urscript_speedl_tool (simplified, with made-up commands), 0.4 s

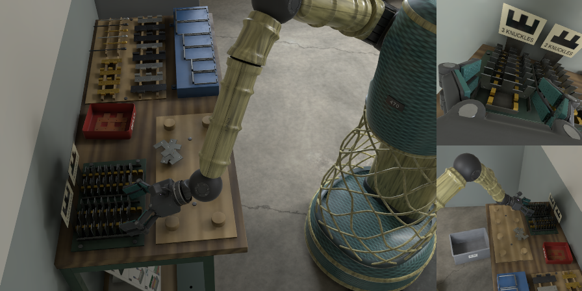R -253 993 665, -92 39 -8, -9 -1 100, 106. Camera 1038, -1 74 67, 100 1 0

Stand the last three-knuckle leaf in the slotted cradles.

speedl(in_tool([0.017, 0.053, -0.071, 0.19, -0.60, -0.12]), a=5)
rq_move(13)
